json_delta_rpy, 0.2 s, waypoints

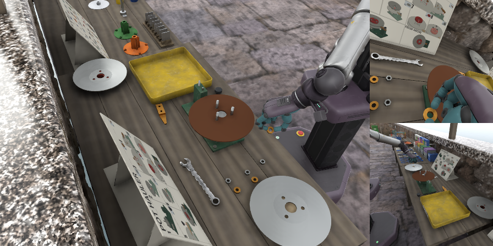R 499 292 950, 2 -1 -100, 94 -35 2, 8, tips 17 30 107, 18 62 108, 6 44 65, -10 43 58, -21 42 52. Base. Camera 916 858 1674, -16 -66 -73, -98 22 1

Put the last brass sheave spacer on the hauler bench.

{"arm": {"position": {"x": -22.6, "y": 35.9, "z": -80.0}, "rotation": {"roll": 0.2, "pitch": -0.3, "yaw": 29.6}, "grip": 0.00, "thumb": {"thumb_x": 0.0, "thumb_y": 4.0, "thumb_z": -2.0}, "index": {"index_x": 1.0, "index_y": -6.0, "index_z": -3.0}, "middle": {"middle_x": 0.0, "middle_y": 1.0, "middle_z": -1.0}, "ring": {"ring_x": 0.0, "ring_y": 0.0, "ring_z": -1.0}, "little": {"little_x": 0.4, "little_y": 0.0, "little_z": 0.0}}, "base": {"forward": -0.2, "left": 0.2, "turn_left": 0.0}}
